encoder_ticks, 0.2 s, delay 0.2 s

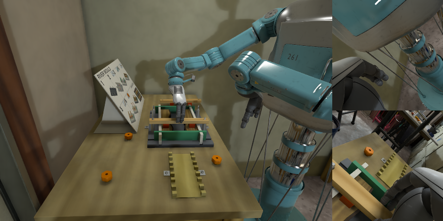R joints 50 32 -49 74 80 -67 -53, 520 -163 86, 0 0 -100, 25 97 0, 27, tips 16 25 124, 21 67 126, 4 67 125. L joints 56 16 -65 94 91 -97 -78, 327 20 143, -1 0 -100, 86 50 0, 96, tips 15 9 124, 22 -103 125, 4 -103 126. Torso joints 384. Base. Camera 787 473 431, -28 -87 -41, -95 30 2
2621,2411,1485,2893,2961,1287,1449,27,16,25,124,21,67,126,4,67,125,2690,2230,1313,3114,3085,941,1164,96,15,9,124,22,-103,125,4,-103,126,384,0,0,2048

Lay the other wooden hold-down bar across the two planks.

2580,2536,1538,2999,3021,1251,1436,40,16,19,124,21,75,126,4,74,125,2690,2230,1313,3114,3085,941,1164,96,15,9,124,22,-103,125,4,-103,126,384,0,0,2048
